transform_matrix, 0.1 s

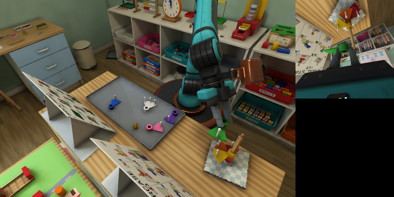R 665 -55 232, 58 27 -77, -43 90 -1, 26. Camera 1015 -282 688, -72 -3 -69, 1 100 -6
matrix: -0.695 -0.428 0.578 0.665 -0.335 0.904 0.265 -0.055 -0.636 -0.010 -0.772 0.232; gripper: 0.026

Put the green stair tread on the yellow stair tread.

matrix: -0.652 -0.528 0.545 0.694 -0.406 0.849 0.337 -0.011 -0.641 -0.001 -0.768 0.238; gripper: 0.000
